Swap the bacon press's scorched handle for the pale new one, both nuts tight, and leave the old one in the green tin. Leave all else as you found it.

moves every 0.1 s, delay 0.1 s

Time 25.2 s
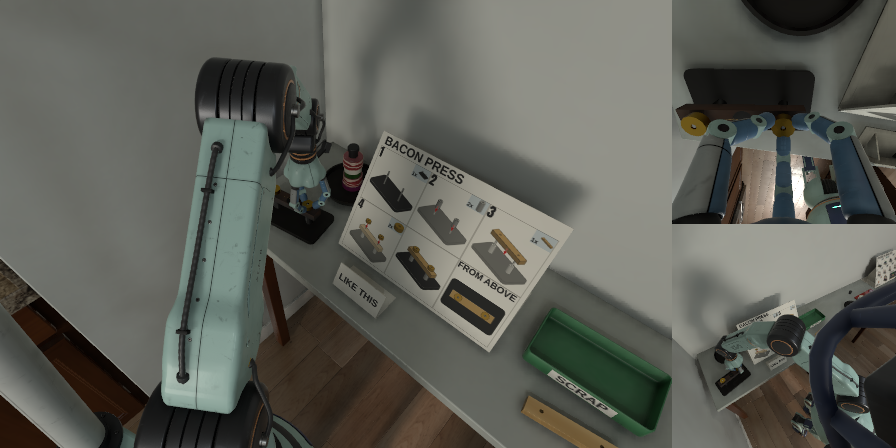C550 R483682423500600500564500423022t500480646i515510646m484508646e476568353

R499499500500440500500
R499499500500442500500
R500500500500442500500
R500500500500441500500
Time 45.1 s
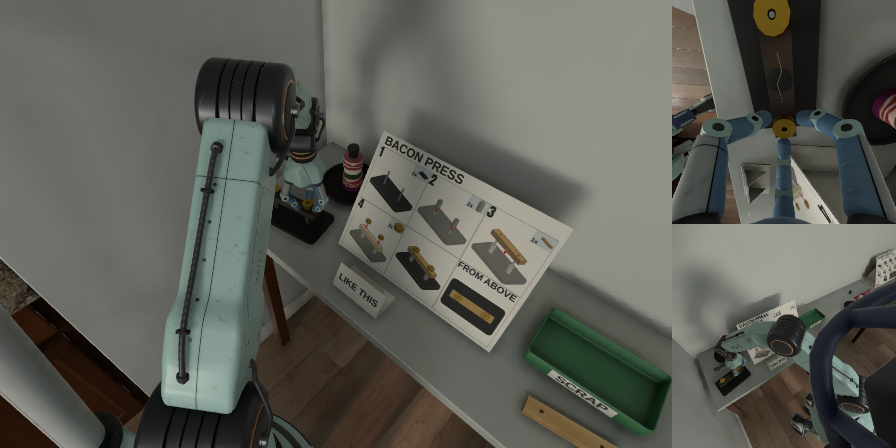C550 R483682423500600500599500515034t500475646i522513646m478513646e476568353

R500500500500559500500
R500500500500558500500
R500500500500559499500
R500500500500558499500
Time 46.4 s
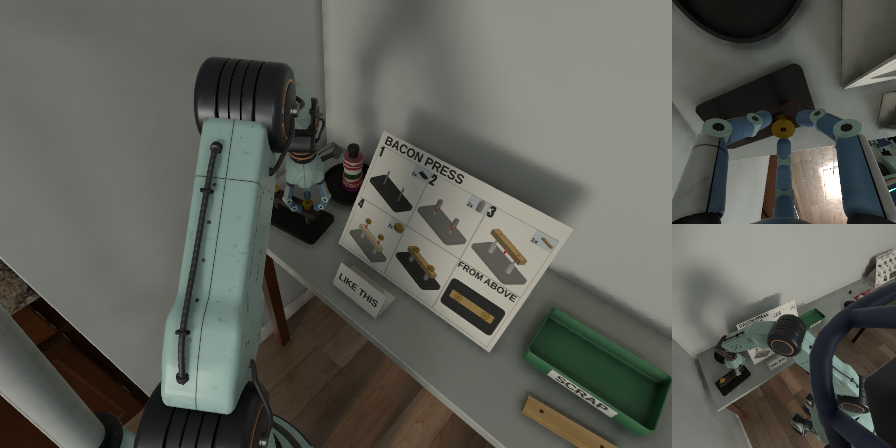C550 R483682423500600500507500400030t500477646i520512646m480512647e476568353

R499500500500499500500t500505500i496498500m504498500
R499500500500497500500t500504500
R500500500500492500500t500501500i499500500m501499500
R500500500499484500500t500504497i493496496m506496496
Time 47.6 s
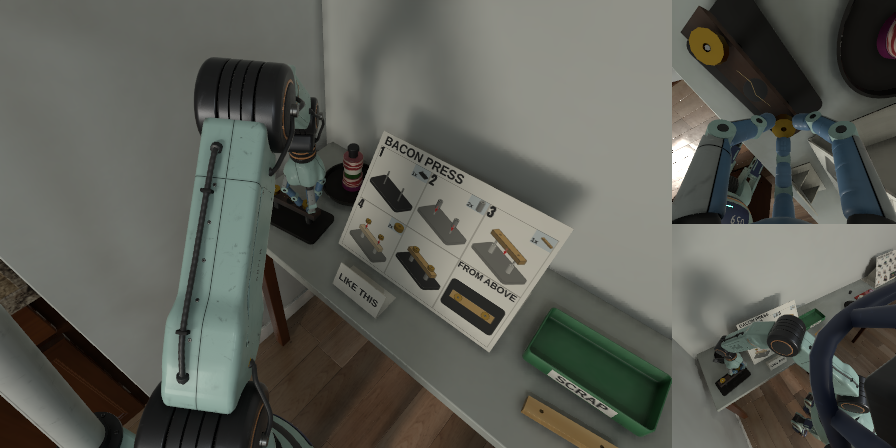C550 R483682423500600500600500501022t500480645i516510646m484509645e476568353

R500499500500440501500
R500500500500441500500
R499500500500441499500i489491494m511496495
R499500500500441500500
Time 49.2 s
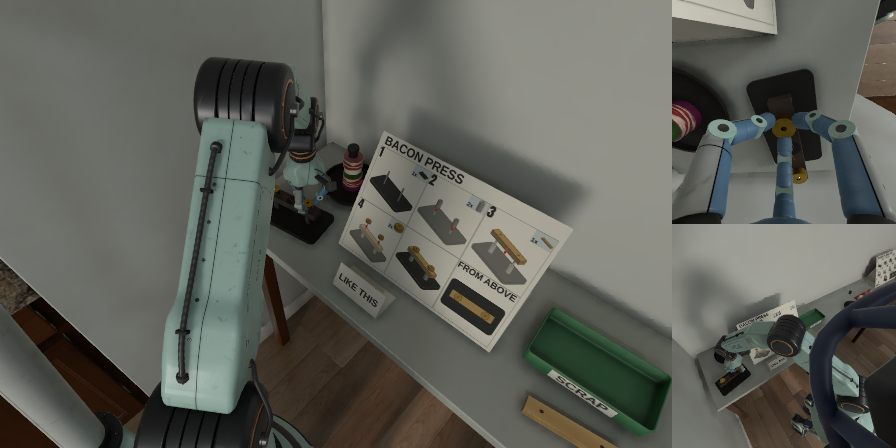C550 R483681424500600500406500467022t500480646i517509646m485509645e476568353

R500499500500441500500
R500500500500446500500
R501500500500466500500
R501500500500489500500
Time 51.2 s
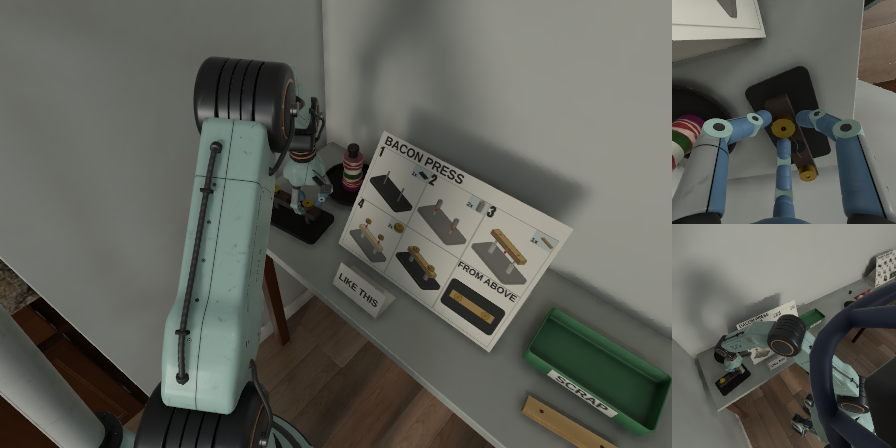C550 R483681424500600500400500501034t500475647i521512646m478512646e476568353

R500500500500510500500
hold
hold
R500501500500499500500t500505500i495497500m504498500
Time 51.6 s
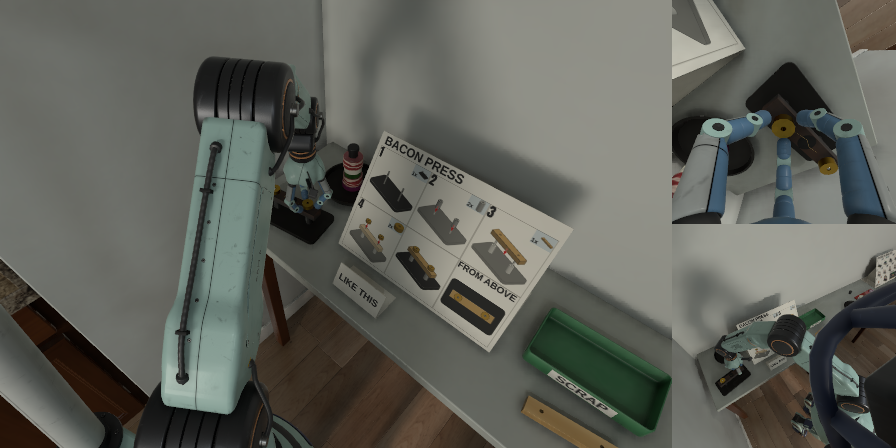C550 R483681424500600500403500526034t500475647i522512646m478512647e476568353

R500501500500498500500i491495500
Rt500505500i496498500m504498500
R500500500500498500500t500505500i495498500m504498500
R500500500500493500500t500501500i500500499m505497500
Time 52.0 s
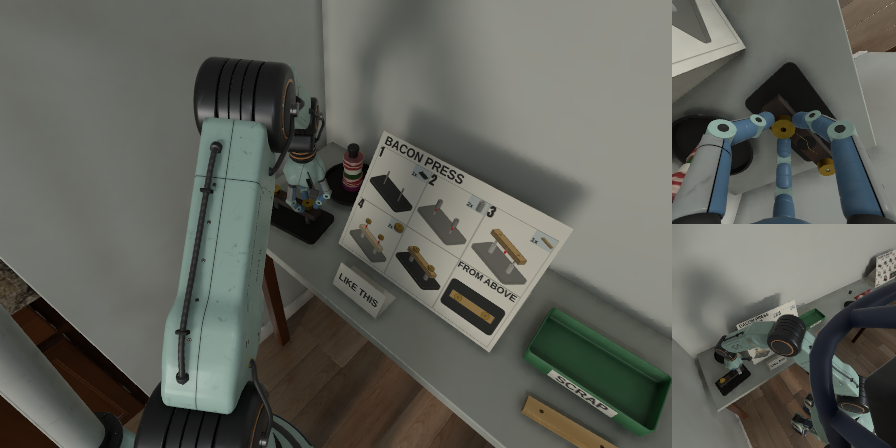C550 R483681424500600500403500524025t500479647i517510647m481511647e476568353

R500500500500485500500t500504498i494496497m505497497
R500500500500471500500t500507497i490493495m509495495
R500500500500459500500t500508496i489494495m509495495
R500500500500454500500t500509496i488494495m510494495
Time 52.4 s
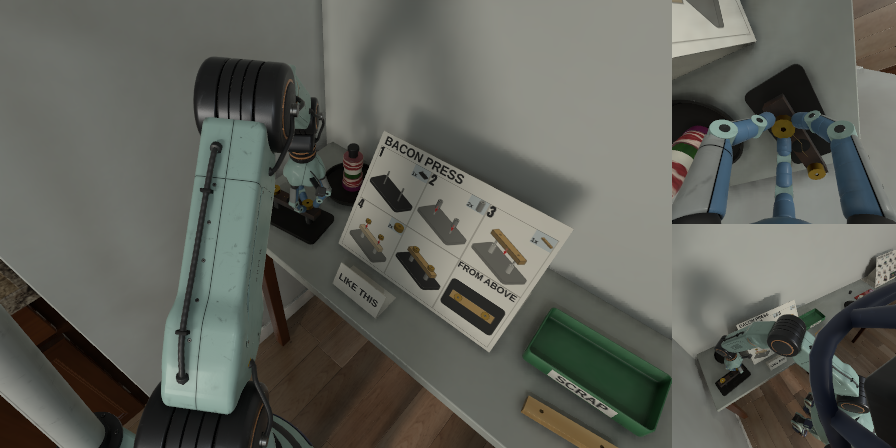C550 R483681423500600500400500491023t500480647i516509646m483510646e476568353

R500500500500453500500t500510495i487493494m511493494
R500499500500454500500t500511495i486492493m513492493
R500499501500453500500
R500499501500453499500
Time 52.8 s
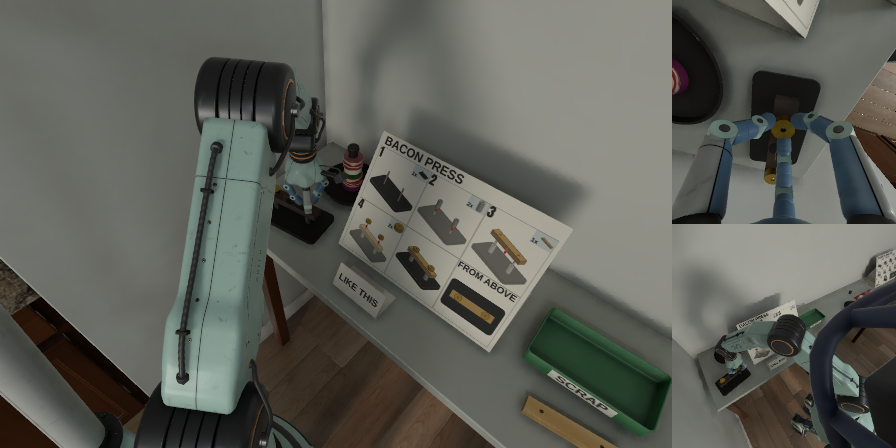C550 R483681423500600500425500434022t500481646i515509646m483510646e476568353

R500499500500457499500t500510496
R499498500500473500500
hold
R500499500t500509496i489494494m510493495
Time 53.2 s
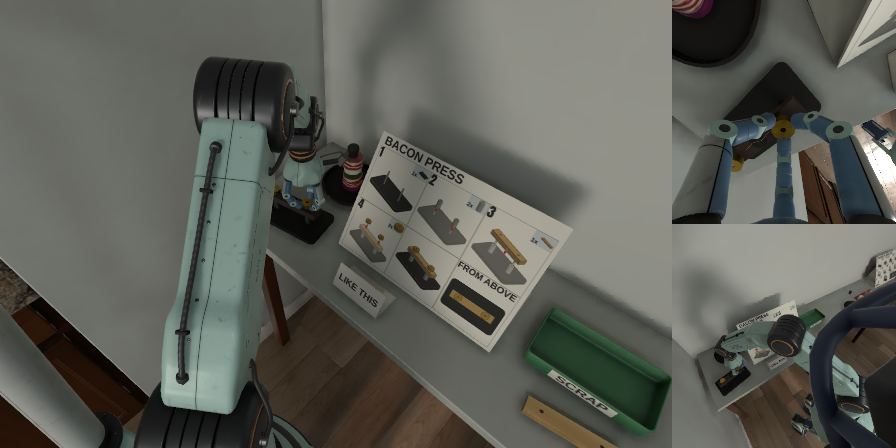C550 R483681423500600500474500403022t500480646i515509646m483510646e476568353

Rt500510495i487493493m512493494
R500499500500500500500t500509496i489494494m510493495
Rt500507497i491495496m508495496
R500498500
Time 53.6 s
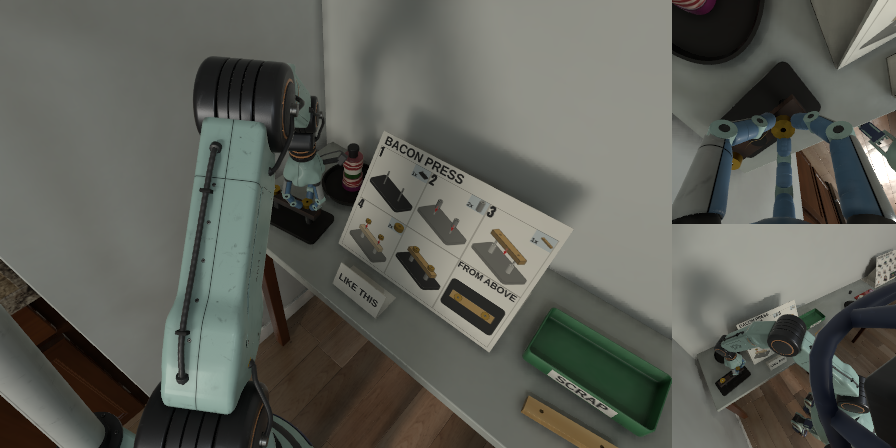C550 R483681423500600500475500403022t500481646i515509646m483510646e476568353

R500491500500504500500
R500485499500510500500
R501484490500524500500
R502489480500539500500
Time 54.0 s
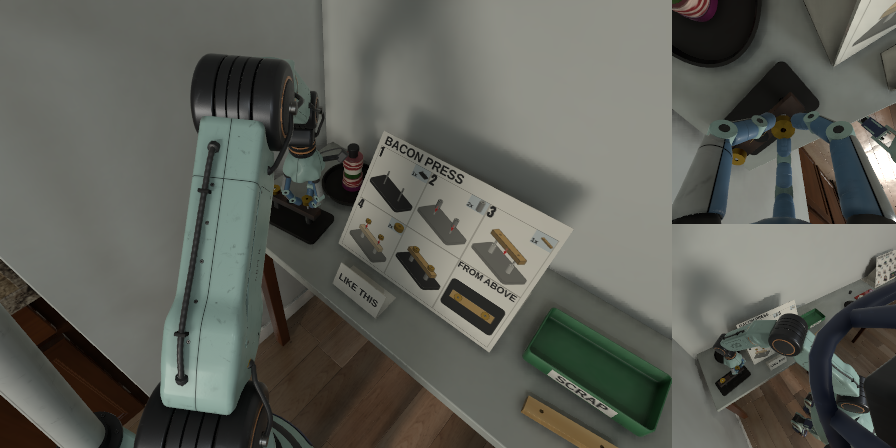C550 R483676423500600500463500407022t500480646i515509646m483510646e476564350

R502498474500546500500i490494495m510494495
R502507474500547500500t500509496i489493494m511493494
R502518481500536500500t500510496i487492493m512492494
R501526490500523501500m513492494
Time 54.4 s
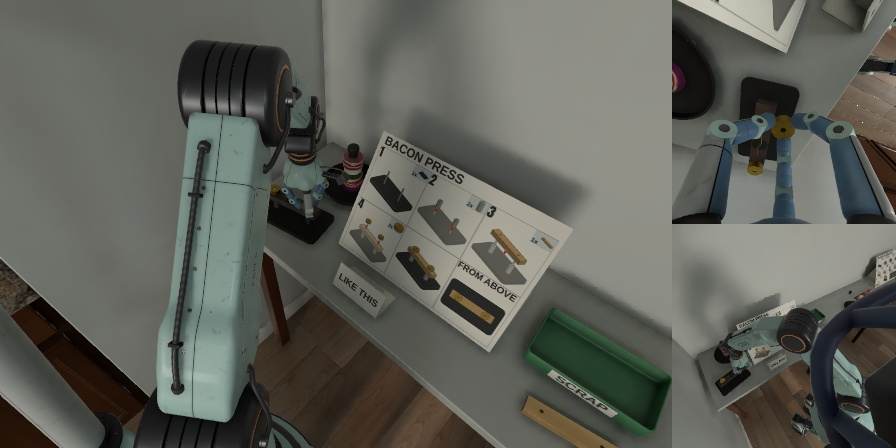C550 R484677412500600501414501449022t500480646i515509646m483510646e477560345

R501533495499511500500
R501535499500503500500t500509497i489493495m511494495
R500528500t500508497i491494496m509494496
R500519500500500500500t500509496i489493494m511494494
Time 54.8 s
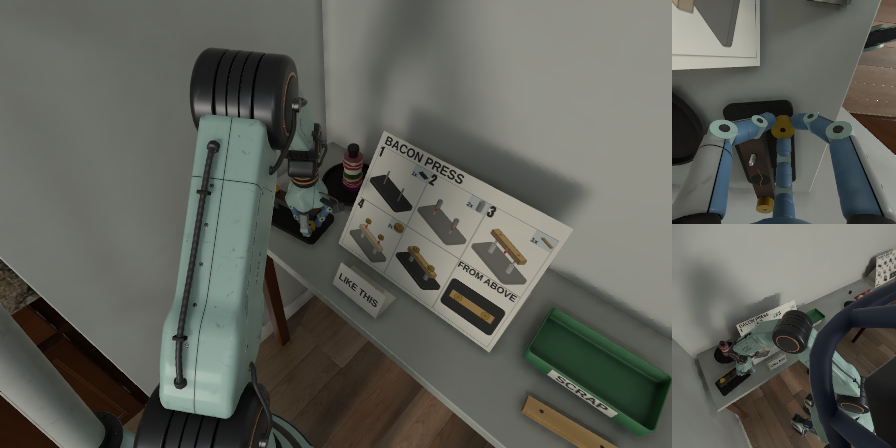C550 R484691411500600500407500463022t500480647i515509646m483510646e478566351

R500511500t500508496i490494495m509494495
R500505500i491495496m509495496
R500502500t500507497
Ri491495495
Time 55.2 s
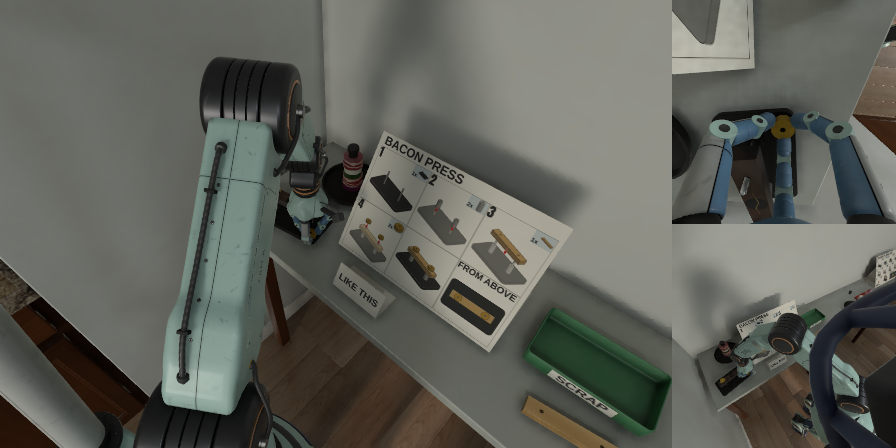C550 R484695411500600500407500463022t500480646i515509646m483510646e478568353

hold
hold
Rt500504499i495497498m504497498
Rt500501500i500500501m501500500
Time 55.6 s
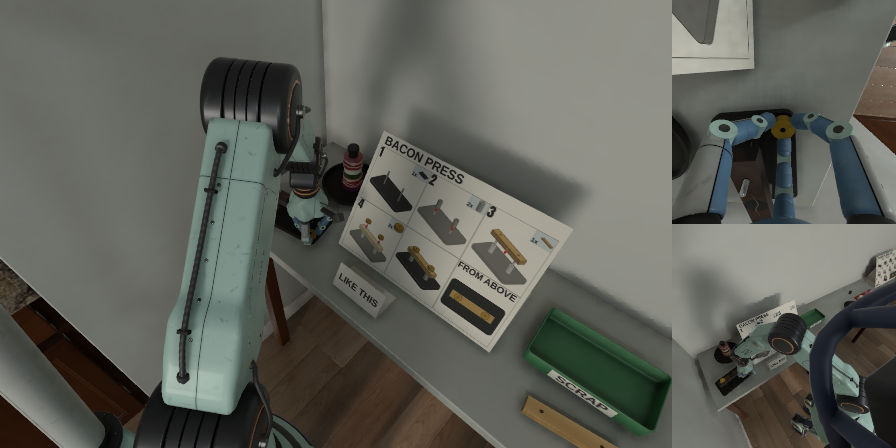C550 R484696411500600500407500462022t500480646i515509646m483510646e478568353

Rt500498500i502501500m498501500
R500498500t500496500i504502500m497502500
R500491500t500493499i507504499m494503499
R500482500t500494500i507504500m495503500
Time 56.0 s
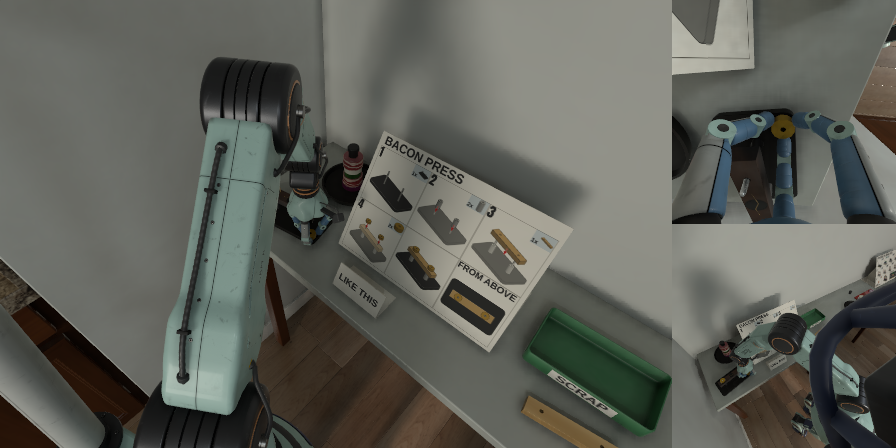C550 R484695411500600500407500462027t500478647i517510647m481511647e478568353

R500473499t500497500i504503500m497502500
R500467500500501500500
R499469501500504500500
R498475502500510500500
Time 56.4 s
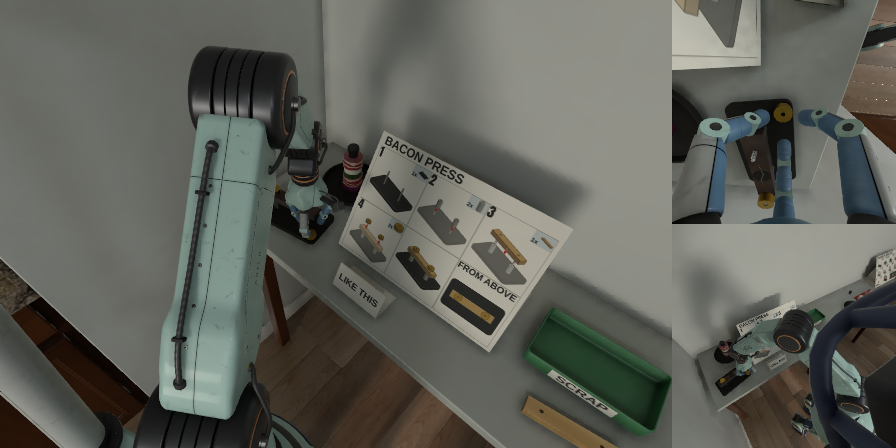C550 R484682411500600500407500464038t500473647i523514647m477514646e477560346

R495480506499524500500
R492484510500538500500
R488490514500548500500
R486495516500552500500
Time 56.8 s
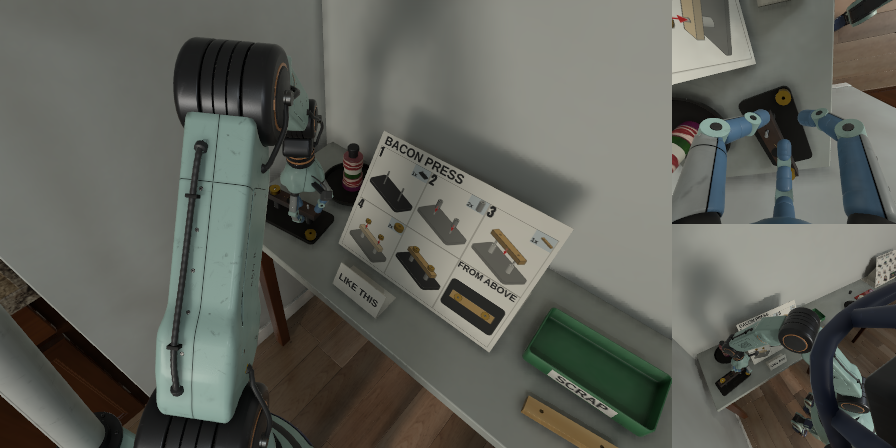C550 R482675413500600500400500497038t500473647i523514647m477514646e476559344

R486500517500554500500
R486501517500555501500
R486502517500555501500
R486502517501554500500
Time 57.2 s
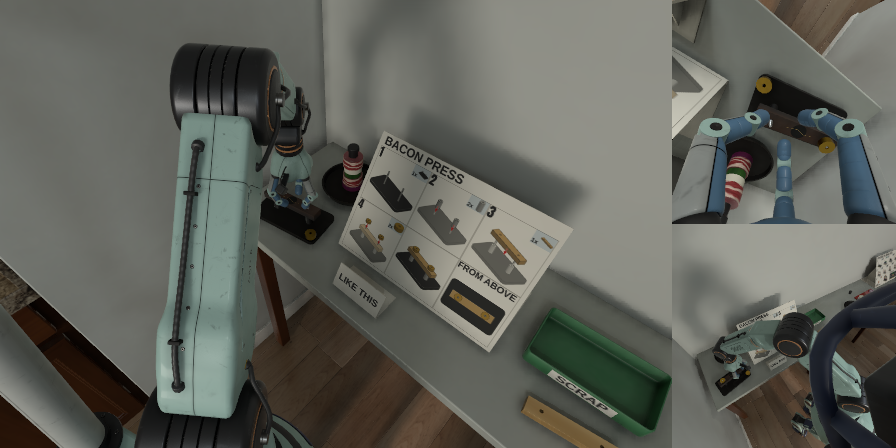C550 R476674420500600500429500571038t500473647i523514647m477514646e473562348

R485502517501554500500
R485501517501555500500
R485502517500555500500
R486502517500553500500
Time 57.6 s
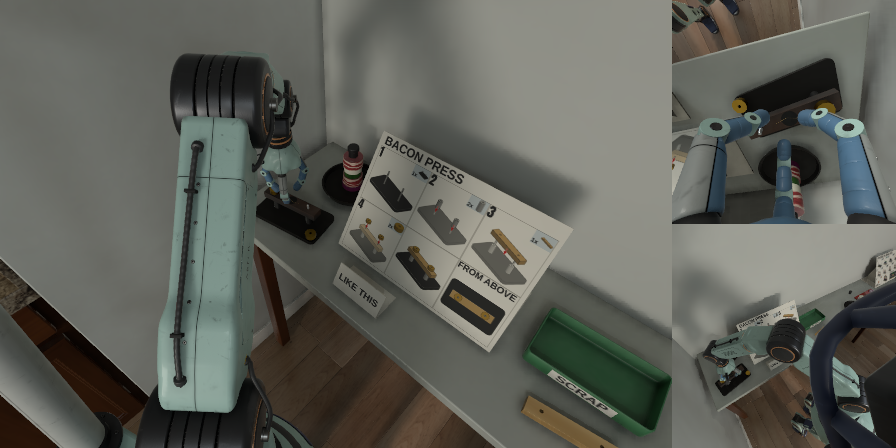C550 R469674428500600500504500600038t500473647i523514647m477514646e470567353

R486502517501550500500
R486502516501546500500
R490501513501533501500
R493501509501519501500
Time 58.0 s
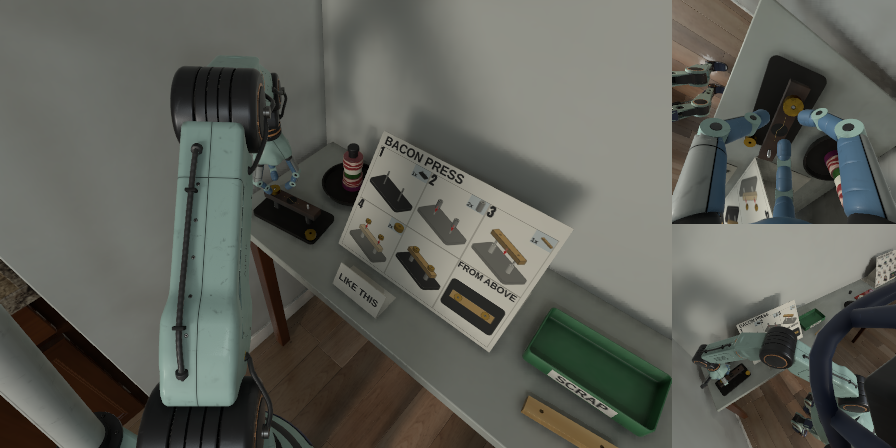C550 R462675436500600500576500565038t500473647i523514647m477514646e466574358

R496500504500509500500
R498500502
R499500501
hold
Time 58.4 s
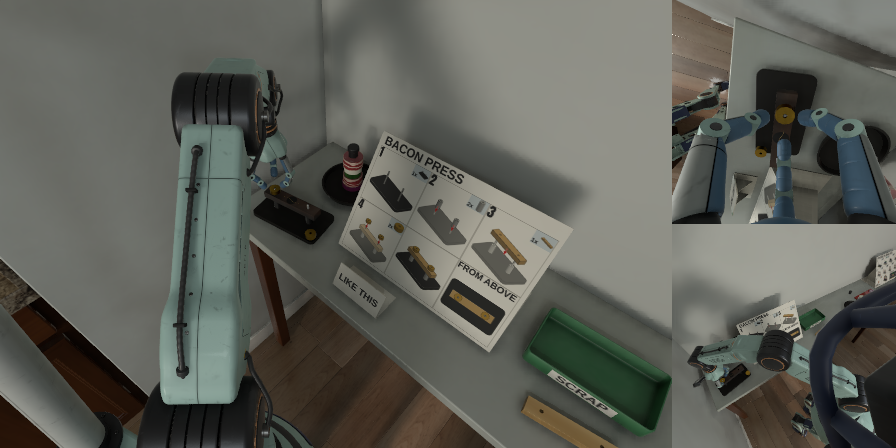C550 R461675437500600500583500555038t500473647i523514647m477514646e465575359

hold
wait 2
R500506500
R501512501
R501515501
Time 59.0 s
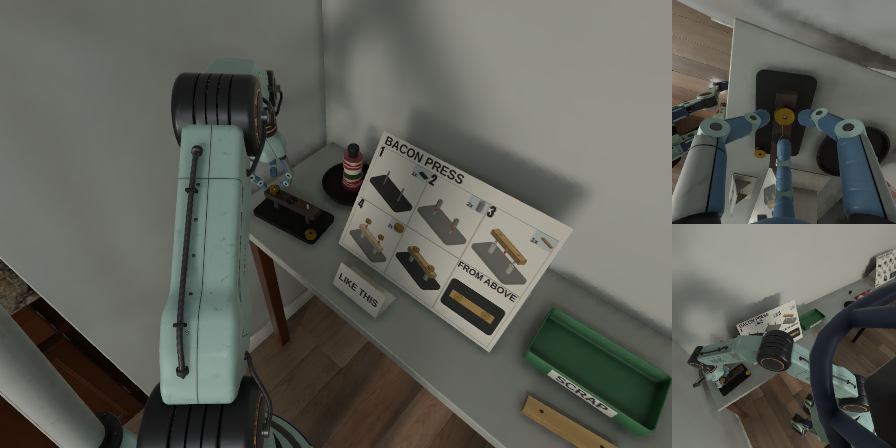C550 R461677438500600500583500556038t500473647i523514647m477514646e465577360

R500514500
R500510500
R500505500
R500502500
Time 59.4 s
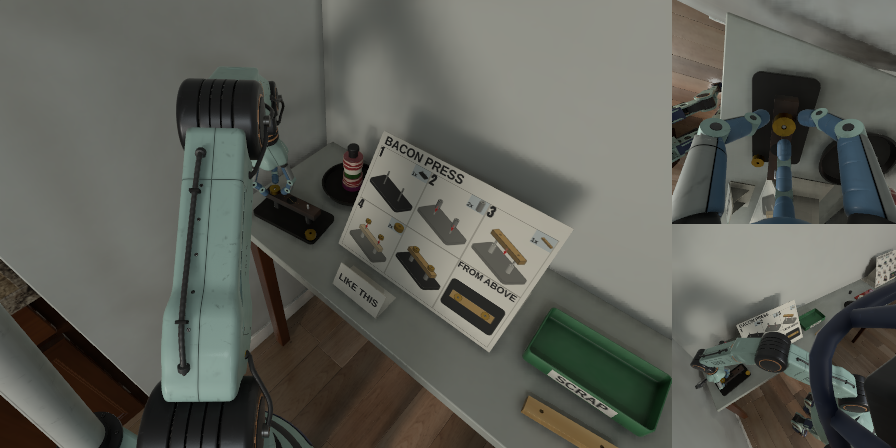C550 R461682438500600500583500556038t500473647i523514647m477514646e465579361

hold
hold
hold
Rt500512500i490494500m509494500
R500500500500499500500
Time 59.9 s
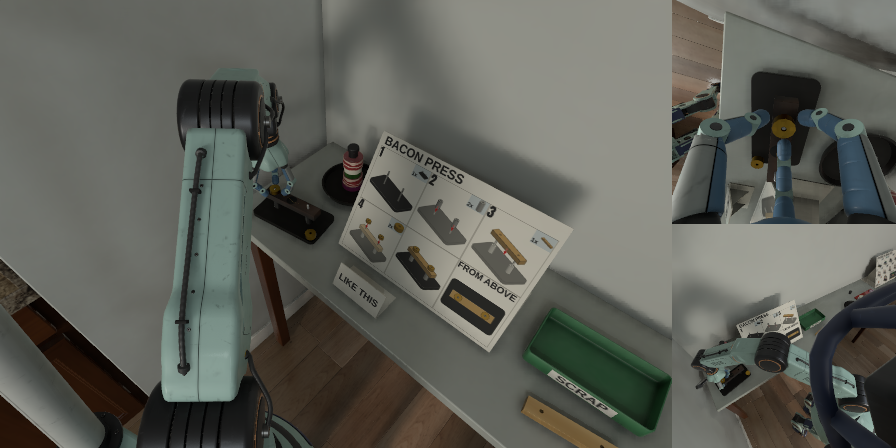C550 R461682438500600500583500556038t500473647i523514647m477514646e465579361

Rt500502499i497498499m502499499
R500500500500498500500t500506496i492495495m508496495
R500501500500492500500t500513492i483490489m517491490
R500500500500484500500t500519491i478487486m522487487
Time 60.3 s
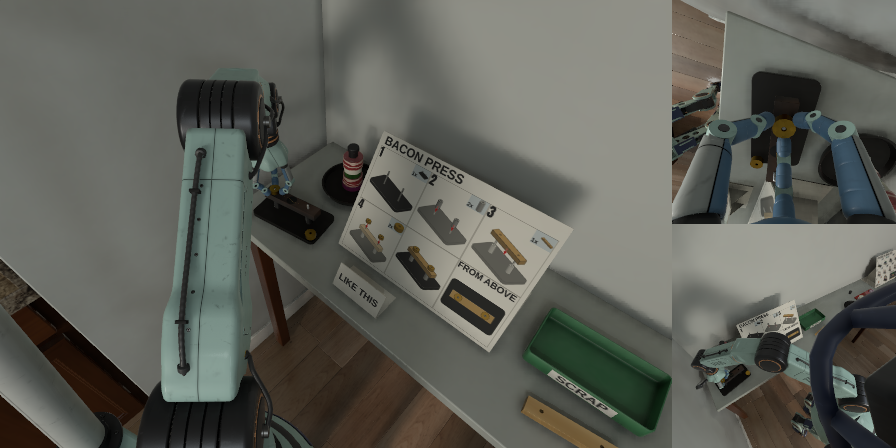C550 R461683438500600500581500559023t500480646i517510646m483510645e465579361

R500499500500468500500t500517492m520488488
R500499500500452500500
R500499500500444500500t500515493i483488489m518490490
R500499500500443500500t500517492i481486488m520489489
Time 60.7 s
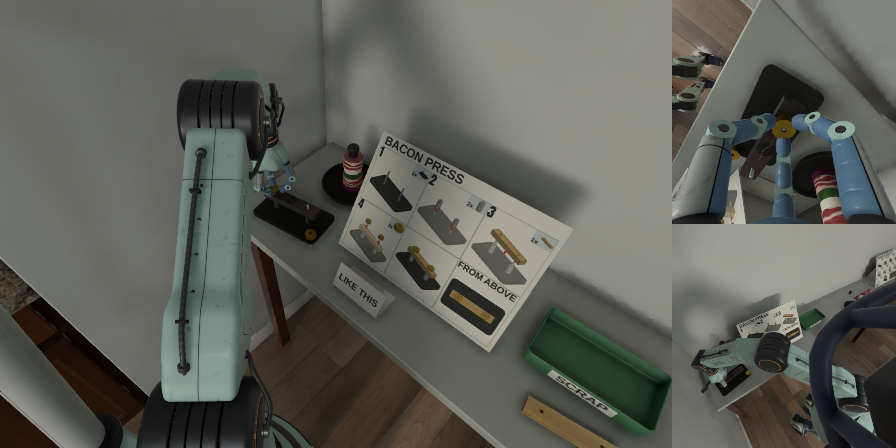C550 R461683438500600500547500588021t500481645i515510645m484509645e465579361

R500499500500443500500
R500499500500444500500
R501499500500443500500
R501499500500444500500
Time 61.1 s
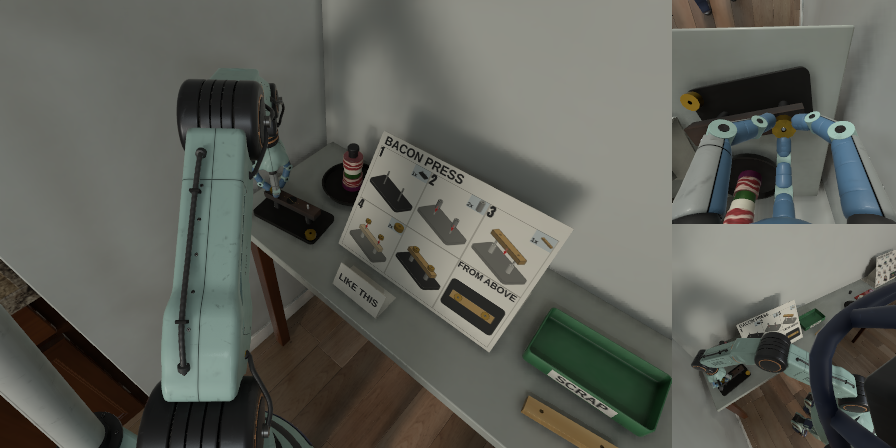C550 R461683438500600500464500593021t500481645i515510645m484509645e465579361

R500499500500444499500
R500499500500443499500
R500499500500443500500
R500499500500443500500
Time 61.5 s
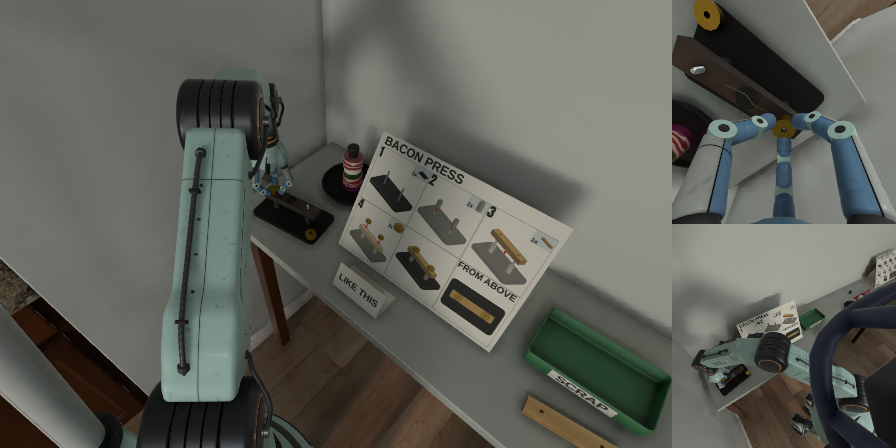C550 R461682438500600500406500533021t500481646i516510645m484509645e465579361

R500499500500444500500
R500499500500446500500
R500499500500460500500
R500499500500473499500i481486487m519487488
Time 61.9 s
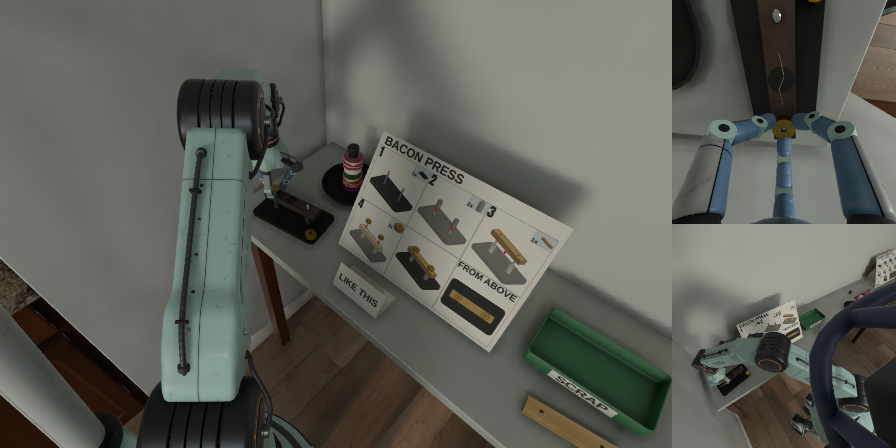C550 R461682438500600500412500452021t500481646i515510645m484509645e465579361

R500500500500503500500
hold
hold
R500500500500501500500
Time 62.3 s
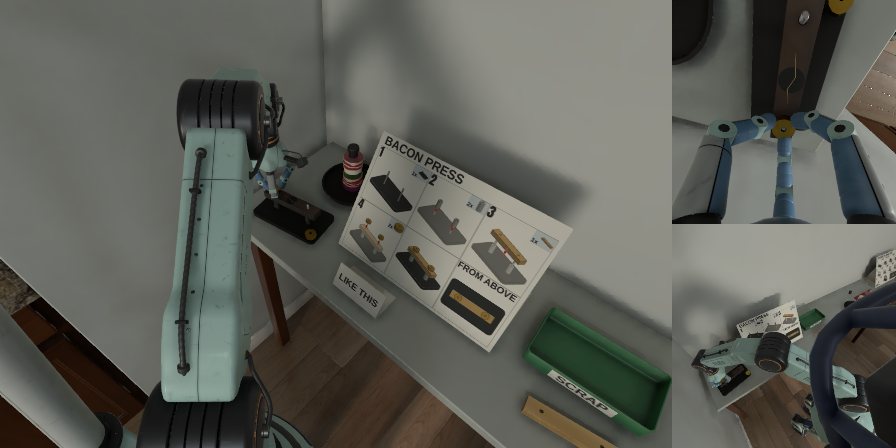C550 R461682438500600500418500443021t500481646i516508645m485510645e465579361

hold
Rt500513494i484490491m515488491
Rt500505498i493496497m506495497
Rt500499500i501500500m499500500
Rt500497500i502502500m497502500
Rt500496500i504502500m496502500
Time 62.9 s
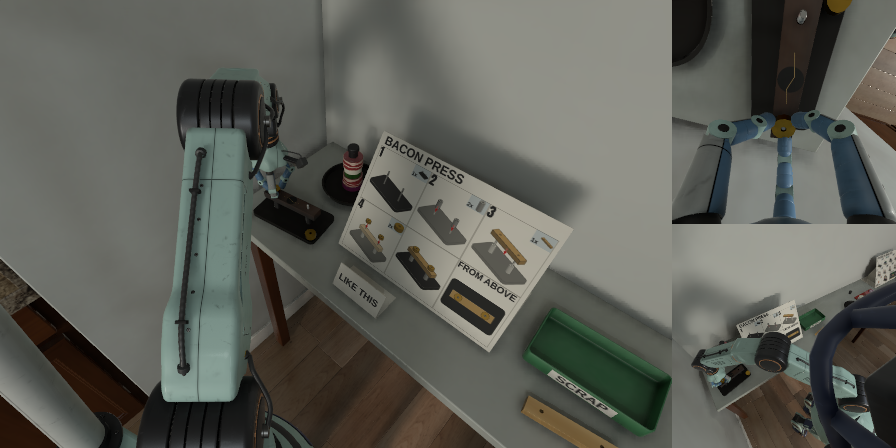C550 R461682438500600500418500443023t500480646i517508646m484510645e465579361

Rt500493500i507505500m493503500
Rm494503501
hold
Ri502502501
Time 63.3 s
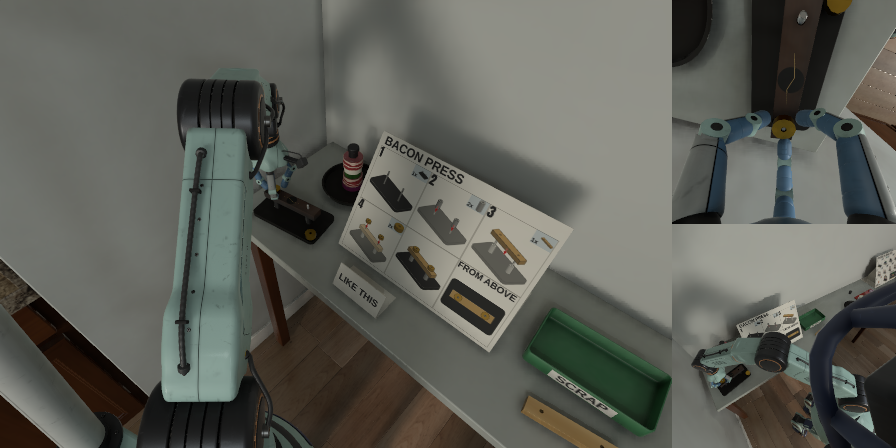C550 R461682438500600500418500443038t500472646i524513646m477514646e465579361

Rm499500501
hold
Rm499500500
Rt500500501
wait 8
R500499500500508500500
R500499500500518500500
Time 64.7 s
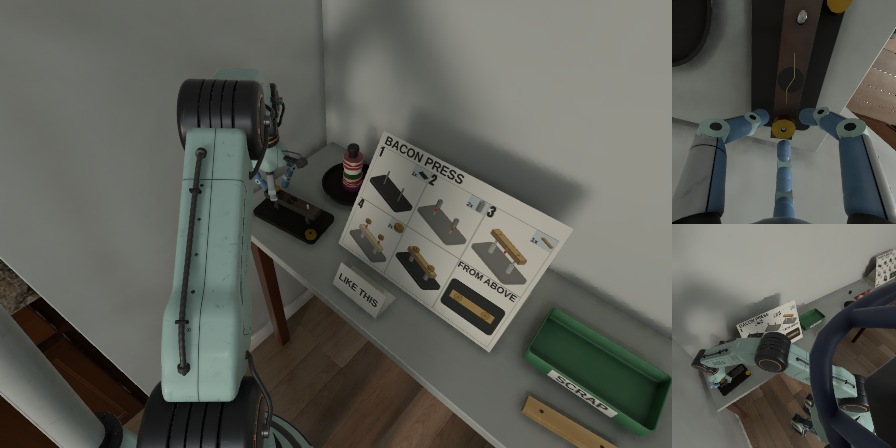C550 R461682438500600500417500445041t500472647i525514647m475514646e465579361

R500500500500532500500
R500500500500544500500
R500500500500550500500
R500500500500551500500
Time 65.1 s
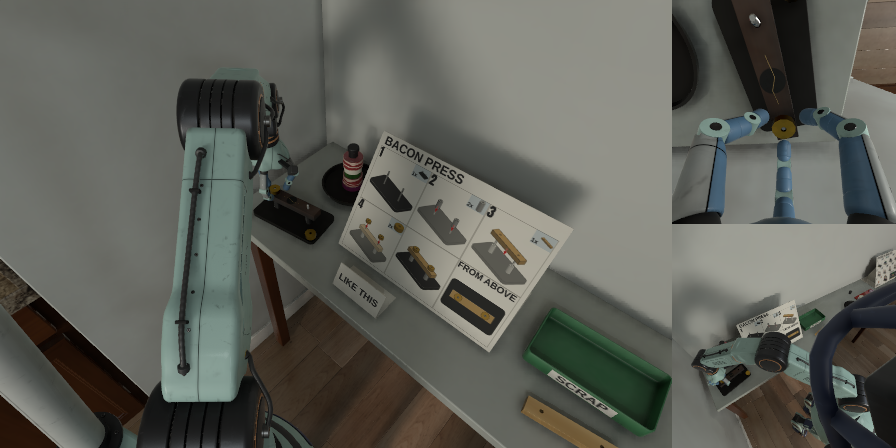C550 R461682438500600500401500486041t500472647i525514647m475514646e465579361

R500500500500551500500
R500500500500552500500
R500500500500552500500
R500500500500551500500
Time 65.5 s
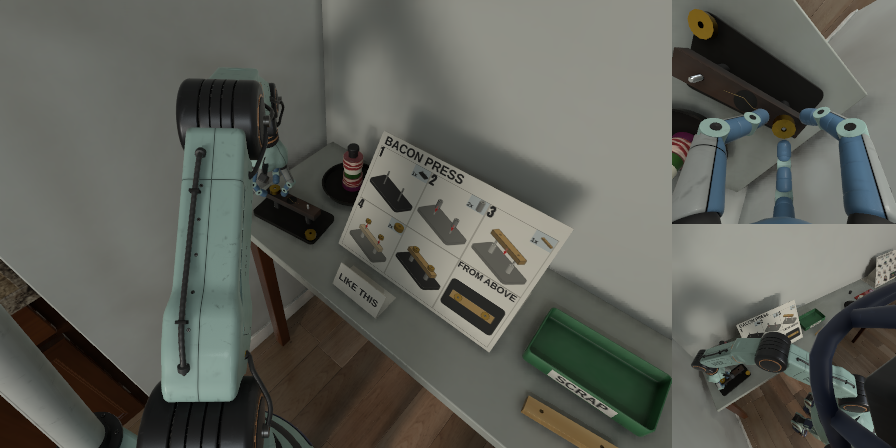C550 R461682438500600500426500568041t500472647i525514647m475514646e465579361

R500500500500551500500
R500500500500548500500
R500500500500529501500
R501500500500510501500
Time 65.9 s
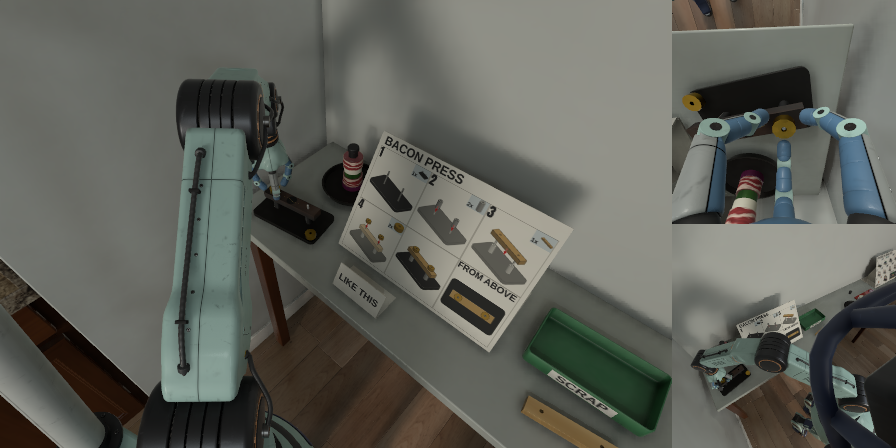C550 R461682438501600500483500599041t500472647i525514647m475514646e465579361

R501500500
hold
Rt500507500i494497500m505497500
Rt500513500i489494500m510494500
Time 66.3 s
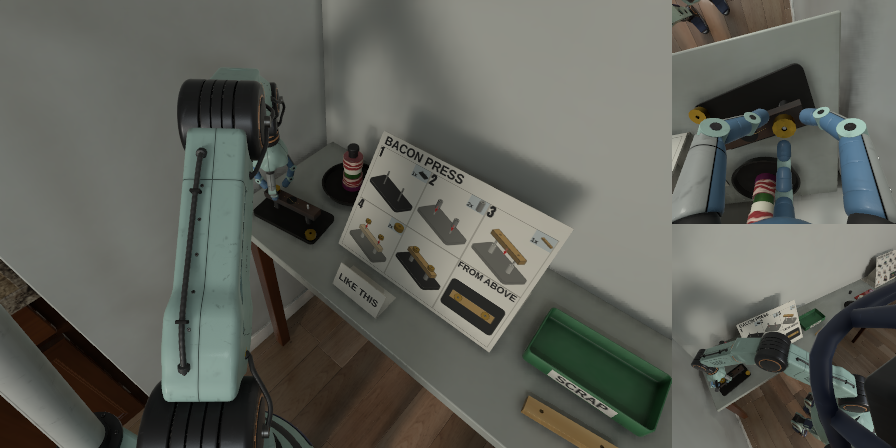C550 R461682438500600500492500600041t500472647i525514647m475514646e466579361

Rt500513499i489494499m510494500
Rt500506499i495497499m509495500
Rm501499500
Rt500512495i486492493m512493493
Rt500521490i475485485m522487485
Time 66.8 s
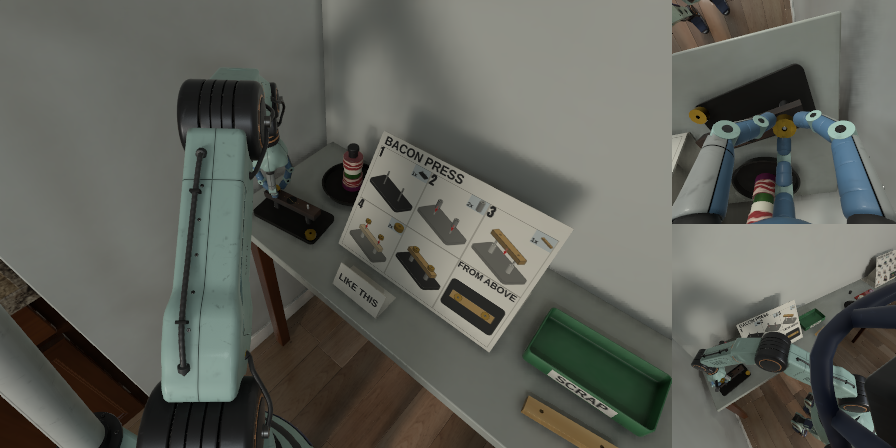C550 R461682438500600500492500600022t500482647i517510647m483509647e466579361

Rt500520489i476486485
hold
Rt500519490
Rt500521489i474485483m524487484
Rt500523487i472484480m527485481
Rt500526485i469483477m530484478
hold
Ri469483478
hold
R500500501500498500500
R500500501500495500500
R500499501500494500500
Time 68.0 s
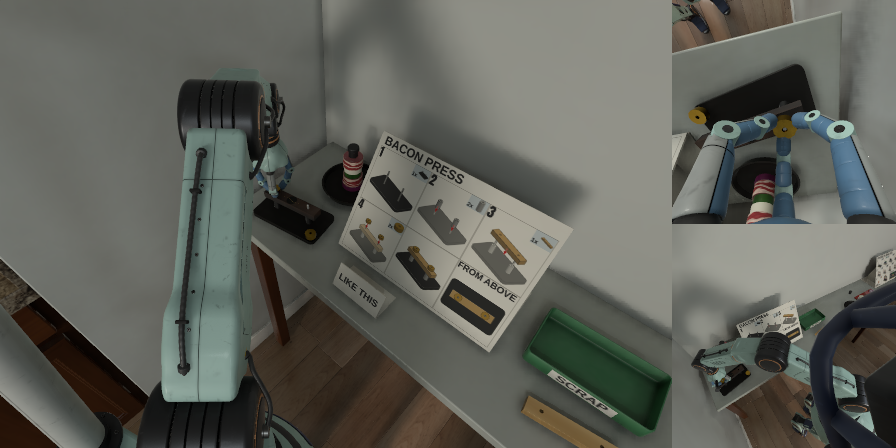C550 R461682438500600500491500600020t500483646i517509646m484509646e466579361

R500499501500494500500
R500500501500495500500
R500500501500495500500
R500499501500494500500
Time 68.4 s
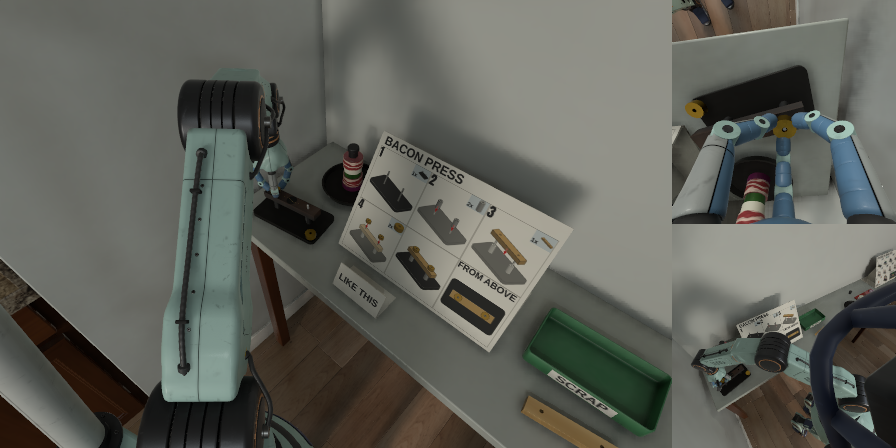C550 R461682438500600499482500598020t500483646i516509646m484508646e466579361

R500499501501494500500
R500500501501494500500
R500500501500494499500
R500499501500494499500
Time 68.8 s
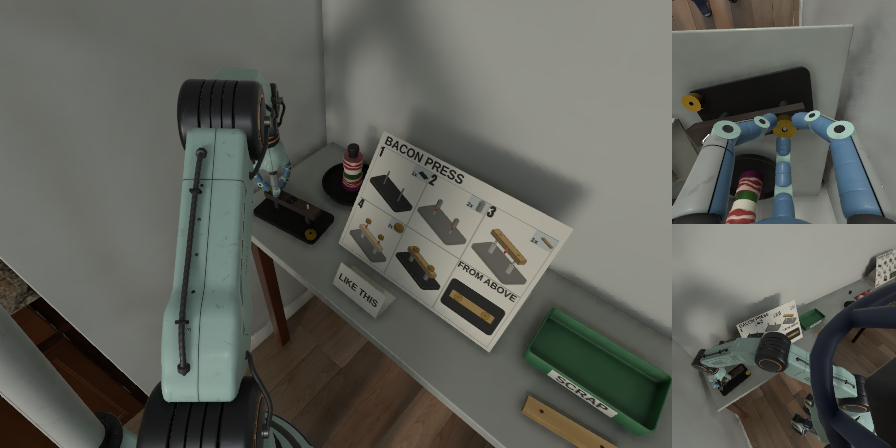C550 R461682438500600500474500596020t500483646i516509646m484508646e466579361

R500500501500494500500
R500500501500494500500
R500499501500494500500
R500500501500494500500
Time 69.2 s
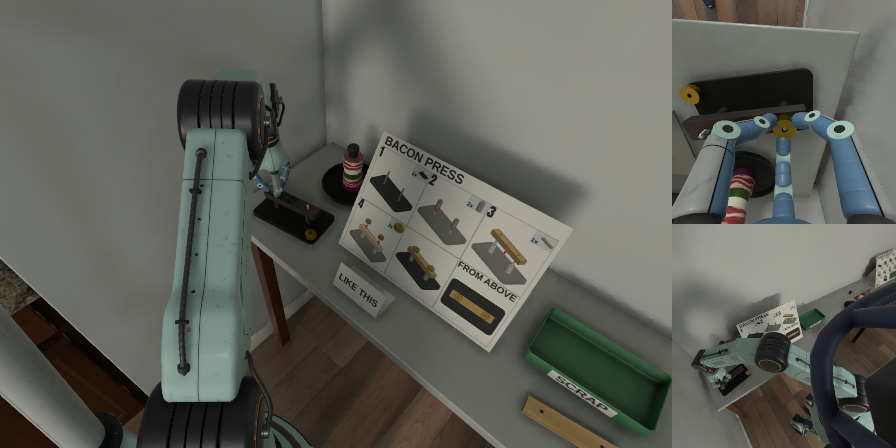C550 R461682438500600500465500594020t500483646i516509646m484508646e465579361

R500500501500494500500
R500499501500494500500
R500500501500494500500t500525485m530486478
R500500500500494500500
